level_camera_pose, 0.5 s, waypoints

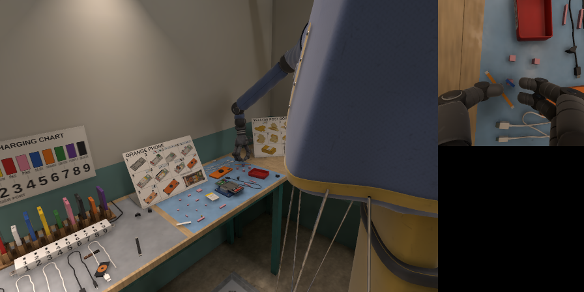R 133 634 1477, 3 96 -27, -69 -17 -71, 25, tips 0 -25 159, 15 23 160, -15 23 160. Base. Camera 676, -2 33 94, 100 5 0
R533659619503596473431483429025t500500500i500500500m500500500 B500500500

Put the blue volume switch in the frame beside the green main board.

R533660622506590457402496478025m500501500
